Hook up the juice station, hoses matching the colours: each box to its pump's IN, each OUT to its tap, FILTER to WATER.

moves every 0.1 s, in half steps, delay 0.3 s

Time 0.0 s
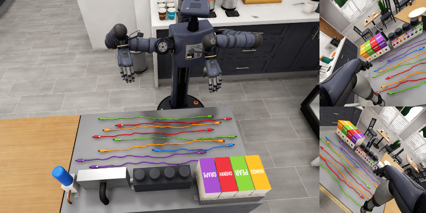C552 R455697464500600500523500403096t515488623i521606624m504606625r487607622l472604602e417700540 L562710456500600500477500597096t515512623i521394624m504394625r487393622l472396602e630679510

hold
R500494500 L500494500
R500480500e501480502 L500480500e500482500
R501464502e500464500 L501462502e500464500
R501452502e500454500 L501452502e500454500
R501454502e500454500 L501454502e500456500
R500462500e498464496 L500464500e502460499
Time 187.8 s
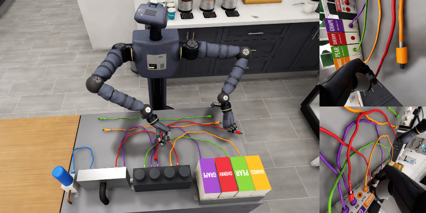C552 R499772393502551414592534522000t512542623i519552625m506544568r490541560l478540555e409698444 L613788427570567474546486588000t515457624i515439625m507455563r490457556l478458551e627711520

Rt502487501i499513502m500500504r500500502l500500502
Rt502481501i498519501m500500506r500501503
Ri498515500r500501503l500500502
Rt500492500i498508499r500500502
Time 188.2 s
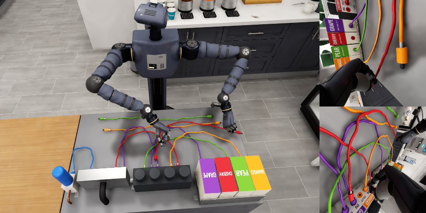C552 R499772393502551414592534522000t513540623i519553626m506544569r490541561l478540555e409698444 L613788427570567474546486588000t515457624i515439625m507455563r490457556l478458551e627711520

Rl500500502
Ri499500499r500499501
Rt500501500
Rr500499501l501499501
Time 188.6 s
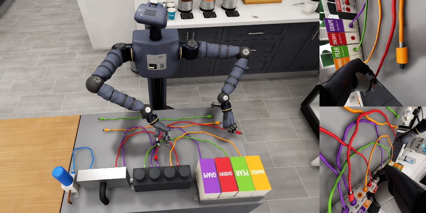C552 R499772393502551414592534522019t514523624i516570626m506544574r490542564l478540558e409698444 L613788427570567474546486588000t515457624i515439625m507455563r490457556l478458551e627711520

Rt501501500r500499501
Ri499500500
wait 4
R486494504502504499500t500503500i500495500
R470486507502508499500
R452480511504512498500t500503500i500495500
R437476516505516497500t500503501i500496500
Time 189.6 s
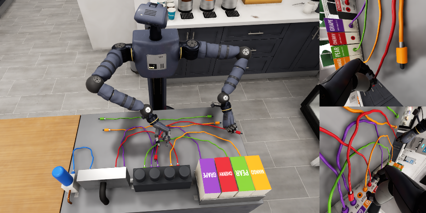C552 R499772393502551414592534522018t515524624i515570625m506544574r490540566l479539560e409698444 L613788427570567474546486588000t515457624i515439625m507455563r490457556l478458551e627711520

R419474520505520497500
R405476524505524497500t500503500
R400482526507526497500t500504499i501495499e422486547
R398488527507526497500t501513496i502487496m500500497r500501498l500500498e429486551
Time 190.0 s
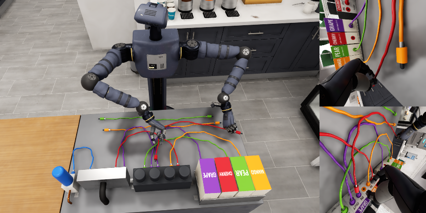C552 R489768396496553415594532515012t515527624i515564626m506544574r490540566l479539560e401695447 L613788427570567474546486588000t515457624i515439625m507455563r490457556l478458551e627711520

R400492526507526497500t500503499i500497499m499500500r500501500l501500500
R401496528506526495500t500498501i499505501m500500501r500500501l500500501
R399498529506526495500l500500501
R399498529506524495500
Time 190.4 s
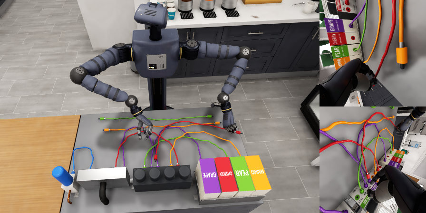C552 R468764401482557420596529500002t515534623i516557624m506544574r490540565l479539559e385693457 L613788427570567474546486588000t515457624i515439625m507455563r490457556l478458551e627711520

R399500529506524495500i500502501e434524581
R400500531506526495500e435532589
R399498529506526495500e442538595
R399498529506526495500e452536597
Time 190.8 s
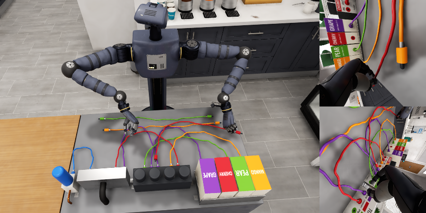C552 R446764407471562427595525483006t515532624i515562625m506544575r490540566l478539560e369695471 L613788427570567474546486588000t515457624i515439625m507455563r490457556l478458551e627711520

R398500527506526495500
R399500525504524494500
R397498521504524494500
R398498518504526494500
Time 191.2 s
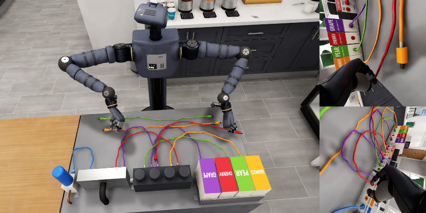C552 R424764414461567437592523467007t515532624i516563626m506544575r490540566l478539560e356702492 L613788427570567474546486588000t515457624i515439625m507455563r490457556l478458551e627711520

R408498511504524494500
R421500506504520494500
R443500500503514497500
R462500500501508497500
